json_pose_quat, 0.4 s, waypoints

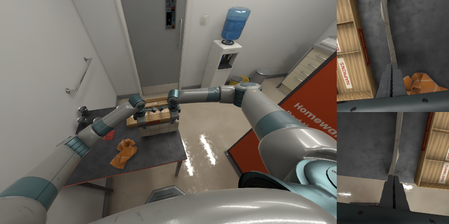R 587 -143 947, 5 0 -100, 100 -1 5, 2. L 587 60 947, 5 0 -100, -100 0 -5, 2. Base. Head -12 50. Camera 132 -16 1633, 62 -13 -77, -21 -98 0
{"right": {"position": [0.587, -0.143, 0.947], "rotation": [0.018, 0.710, 0.704, 0.019], "gripper": 0.002}, "left": {"position": [0.587, 0.060, 0.947], "rotation": [0.020, -0.706, 0.708, -0.017], "gripper": 0.002}, "base": [0.000, 0.000, 0.000], "head": [-0.209, 0.877]}

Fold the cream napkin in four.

{"right": {"position": [0.562, -0.142, 0.922], "rotation": [0.048, 0.709, 0.702, 0.048], "gripper": 0.000}, "left": {"position": [0.556, 0.061, 0.922], "rotation": [0.047, -0.704, 0.707, -0.045], "gripper": 0.000}, "base": [0.000, 0.000, -0.001]}
